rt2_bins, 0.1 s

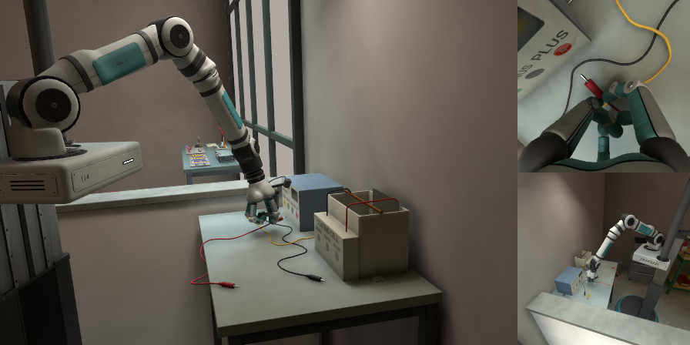R 463 471 32, 28 2 -96, -89 -36 -27, 39, tips 0 28 100, 8 -2 134, 16 22 108, -16 22 108, -8 -2 134. Base. Camera 649 -776 464, -17 96 -20, 99 16 -5

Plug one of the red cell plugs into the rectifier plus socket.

0 133 130 128 128 128 128 193 128 128 128 128 128 128 128 128 128 128 128 128 128 128 128 128 128 128
